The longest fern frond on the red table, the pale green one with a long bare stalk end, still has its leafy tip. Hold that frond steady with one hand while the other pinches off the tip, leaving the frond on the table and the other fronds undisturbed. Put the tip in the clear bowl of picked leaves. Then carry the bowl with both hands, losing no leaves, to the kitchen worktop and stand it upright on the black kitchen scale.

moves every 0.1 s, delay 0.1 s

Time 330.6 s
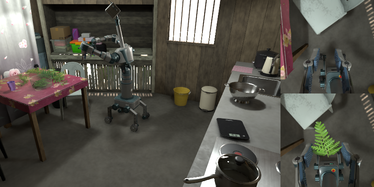C524 R325684991477596512547500588063e407626999 L304684950481596519547492588034e335627862

B489503488
hold
hold
hold
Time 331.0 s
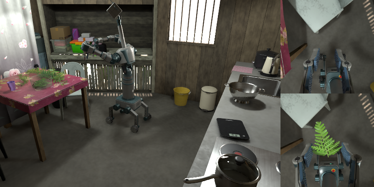C524 R330684992477597513550500587063e411626999 L307684952482596520549491586034e336627862

hold
hold
B500501500
B500505500
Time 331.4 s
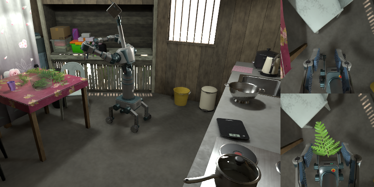C524 R330684992477597513550500587063e411626999 L307684952482596520549491587034e336627862

L501499500 B500510500
B501516500
B501522500
B501527500
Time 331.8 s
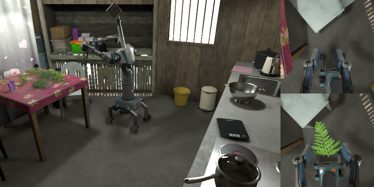C524 R327684988477597512550501587063e407626999 L305684948482596519549492587034e333627856

B501532500
B501537500
B501542500
B502546500
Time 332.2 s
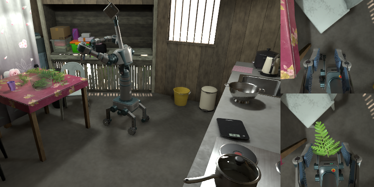C524 R319684975477597513550500587063e399626999 L297684935482596520549492587034e324627842

B502550501
R500499499 B502554501
B502558500
B503562500
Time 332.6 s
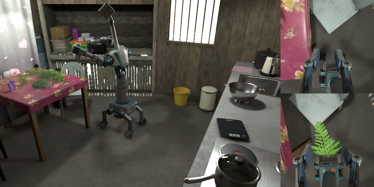C524 R307684956477597513550500587063e386626985 L285684915482596520549492587034e312627822

B503565501
B502567501
B502569500
B503570500
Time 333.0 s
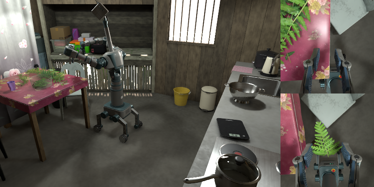C524 R292684931477597513549500587063e371626960 L269684890482596520549492587034e296627797

B503572501
B503573501
B503573500
B502573500
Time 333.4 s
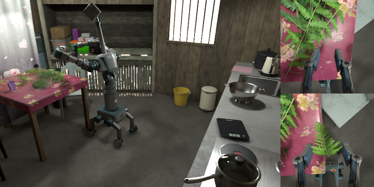C524 R275684903477597513549500587063e354626933 L252684863482596520549492587034e280627770

B502573501
B503572501
B503570501
B503568500
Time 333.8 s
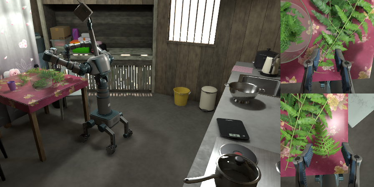C524 R258684875477597513549500587063e337626906 L236684835482596520549491587034e263627743

B502566500
B502564501
B502561501
B502557500
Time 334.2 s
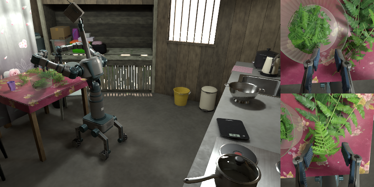C524 R242684851477597513549500587063e322626882 L220684810482596520549491587034e248627718

B502554500
B502550500
B502545500
B502540501
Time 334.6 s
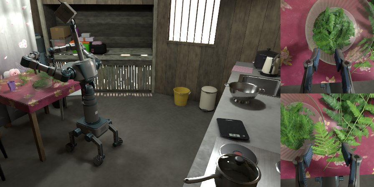C524 R230684831477597513549500587063e311626863 L208684791482596520549491587034e237627700

B501536501
B501531500
B501526500
B501520500
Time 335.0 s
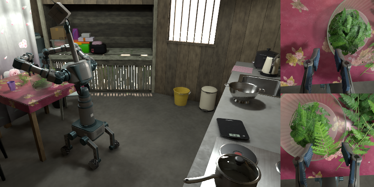C524 R222684818477597513549500587063e303626851 L200684777482596520549491587034e230627688

B501514500
B500509500
hold
hold
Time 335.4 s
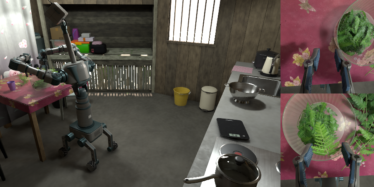C524 R219684813477597513549500587063e301626848 L197684773482596520549491587034e227627684

hold
hold
hold
hold
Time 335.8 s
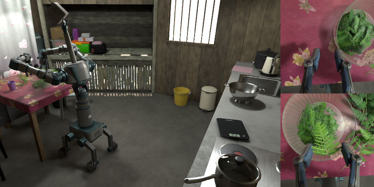C524 R220684814477597512549500587063e301626847 L198684773482596520549492587034e227627684

R496506499
R490516499
R482528498
R477536498
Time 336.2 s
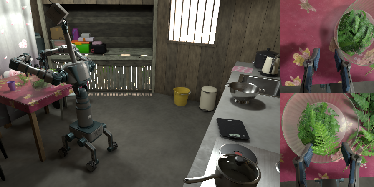C524 R216689813478597513549500587063e296630845 L198684773482596520549491587034e227627683

R481538498
R488535499
R495530500
R500524500
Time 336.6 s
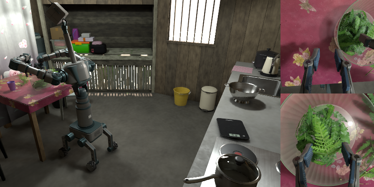C524 R208706812478597513549500587063e290640842 L197684773482596520549491587034e227627684

R502514500
R502505500500500500523
R501499500
R501495500
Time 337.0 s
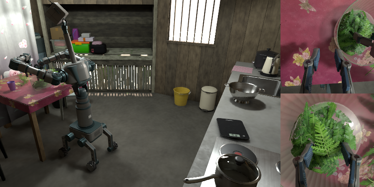C524 R208712812478597513549500587070e290642842 L198684773482596520549491587034e227627684

R502485500
R503475502500500500483e503488497 L501499501
R506468507 L501502504
R509467513499500501466 L500506507
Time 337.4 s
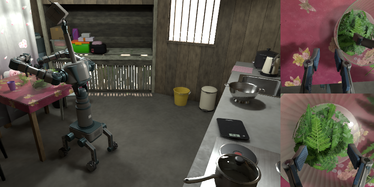C524 R209705813478597513549500587078e292637843 L197684773482596520549491587034e227627684

R517479526497500501500 L498513513
R524491538496500502478 L496517518
R527497544496500502500 L496519520
R527498543497500502500 L496518519
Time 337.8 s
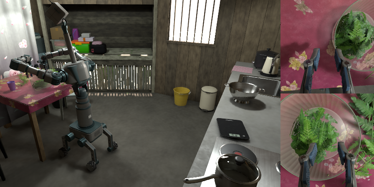C524 R216697825475596509549505587035e304635857 L196691779482596519549492587034e225630692

R521499533497500501500 L497514514
R515499522 L499509508
R508499510 L500503503
R503499502500500500500
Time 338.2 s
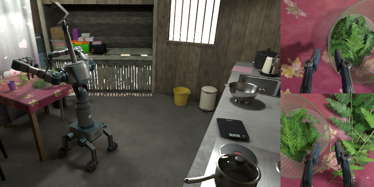C524 R224697838473596505548509587034e313637865 L194697785482596519549492587034e224633696

hold
hold
hold
hold
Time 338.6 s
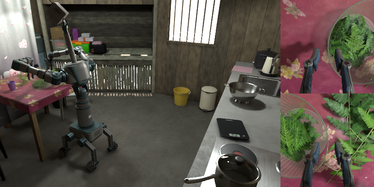C524 R224698838473596505548509587034e313637865 L194697785482596520549492587034e224633696

hold
R500498499 L500499499
hold
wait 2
R500505501e497501498 L501504502
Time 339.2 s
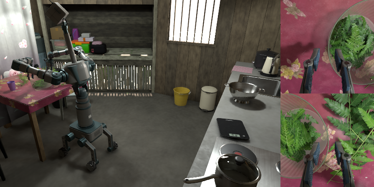C524 R224697838473596505548509587034e313637865 L194698785482596520549491587034e224633696

R498512503 L500512504
R496519503 L498519505e497509510
R495523503 L496522506e497510510
R496520502 L497519505
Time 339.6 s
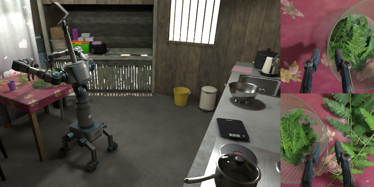C524 R223705839474596505548509587034e311640864 L193704787482596519549492587034e222636699

R497512501 L498512503501500501500
R499505499 L500505500
hold
hold
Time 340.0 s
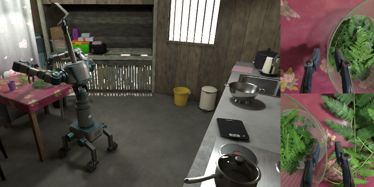C524 R221710839473596505548509587034e309642864 L192710788481596520549491587034e222638700

R501499500500500500466 L501499500500500500466
hold
hold
hold
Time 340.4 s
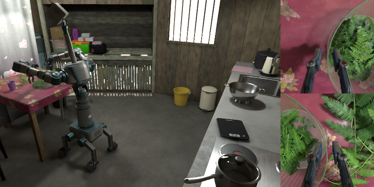C524 R221710839473596505548509587006e309642864 L192710788481596520549491587009e222638700

hold
hold
hold
R502498501
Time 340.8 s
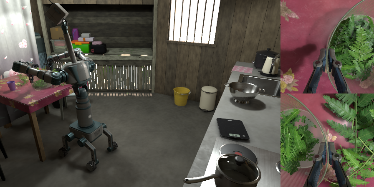C524 R221710839473596505547509588005e309642864 L192710788481596521550491586004e222638700

hold
hold
R502494501 L500494498
R502489501 L501488498
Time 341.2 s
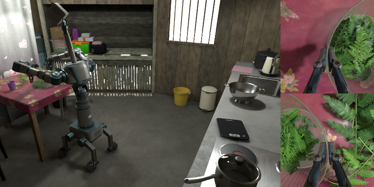C524 R221710839473596505547509588005e309642864 L192710788481596521551491586004e222638700

R504479499 L502479496
R506470497 L504470494
R509462494 L508462490e506484492
R513457490 L511457487e508480490
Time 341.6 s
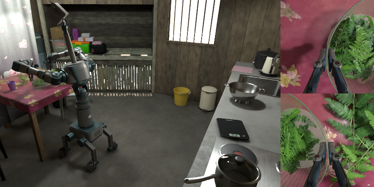C524 R222700838473596505546509588005e311637864 L194700787481596520551492586004e224633697

R517455486 L514455483
R519456483 L518456480
R521458481e510479495 L520457477
R523458479e510477493 L521458475500497499500
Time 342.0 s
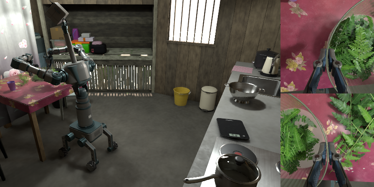C524 R229682831473596505546508588005e316627862 L200682780481596521551492586004e228625688

R524458478 L522458475
R524458478 L522458475e513485481
R523460479 L521460476
R522463482 L520463478
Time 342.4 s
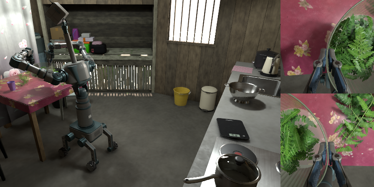C524 R238665821473596505547509588005e321618859 L210665770481596521551491586004e234618678

R517472487 L515472483
R512481492 L509481489
R506490497 L504490494
L501495497
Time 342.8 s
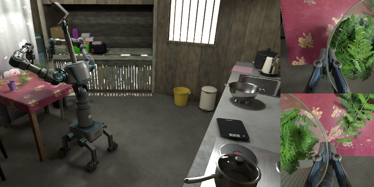C524 R244655815473596505547509588005e323614857 L215655764482596521551491586004e236617674

hold
hold
hold
B500501502
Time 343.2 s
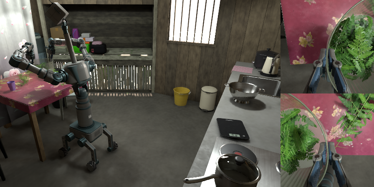C524 R244654815474596504547509588005e323614857 L215654764482596521551491586004e236617674

B499503506
B498506511
B497509516
B497512521
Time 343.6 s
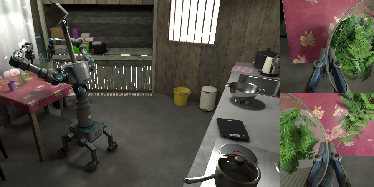C524 R242654811473596503544509589005e319614854 L215654760481596520549491587004e238616668

B496514525
B495516529
B494519533
B493521538
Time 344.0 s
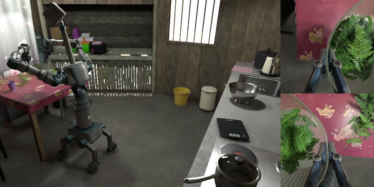C524 R235654796473596501537509593005e307614844 L212654742480596519541491591004e243617651

B492523542
B491525546
B491528550
B490530554
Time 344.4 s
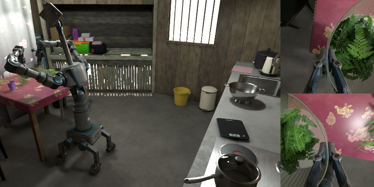C524 R227654769473596498524509597005e292614826 L212654713478596516529491595004e255617627

B489531557
B488533560
B488535564
B487537567
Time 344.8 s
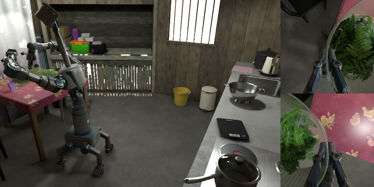C524 R222654733474596493507509599005e275614799 L216654675475596512512491599004e275617597

B486538569
B486539572
B485541575
B484542577
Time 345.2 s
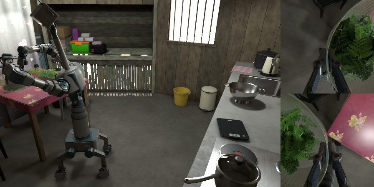C524 R224654688476596488485509598005e261614764 L231654631473596506490491599004e306617566

B484543579
B484544581
B484545582
B483545583
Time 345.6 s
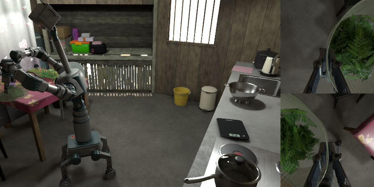C524 R238654640480596482462509592005e256614722 L259654586473596499466491594004e348617542

B482546584
B482546585
B483546586
B483547586
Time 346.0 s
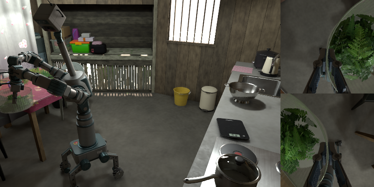C524 R266654594485596478439509579005e261614678 L300654547474596492443491582004e397617527

B482547586
B482547586
B483546585
B483546584
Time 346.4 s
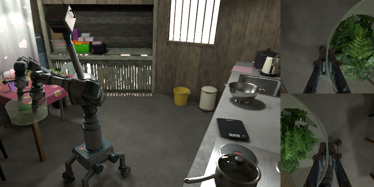C524 R305654556491596475421509560005e279614636 L350654520476596486424491564004e449617526

B482545584
B483545582
B484544581
B484543579
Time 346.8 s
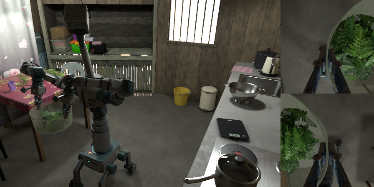C524 R351654530498596473408509538005e305614602 L404654507481596480410491543004e498616538

B484542577
B485541575
B486540573
B486538570
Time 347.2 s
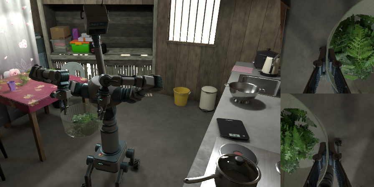C524 R398654518504596474402509515005e336614577 L455654508486596476403491520004e538616559

B487537567
B487535564
B488533561
B489531558
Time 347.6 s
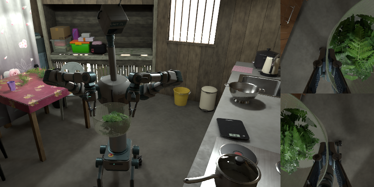C524 R440654516509596475400509495005e366614562 L498655518491596474400491500004e568616585

B490530554
B490528551
R496498501 B491526547
B492524543
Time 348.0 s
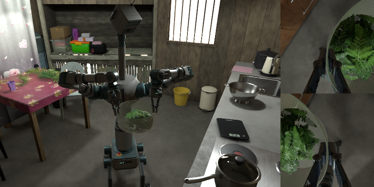C524 R473654521513596477403509479005e392614554 L530655532495596473402491484004e587616609

B493521538
B494518534
B495516530
B496514526
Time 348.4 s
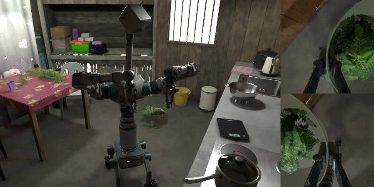C524 R495654528516596478406509468005e410614551 L551654545499596472404491473004e598616626

B496512521
B497510517
B498507512
B499504507
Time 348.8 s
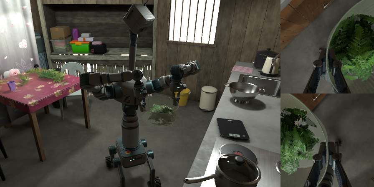C524 R507654532517596479408509462005e419614551 L561654553500596472406491467004e603616636

hold
hold
hold
hold
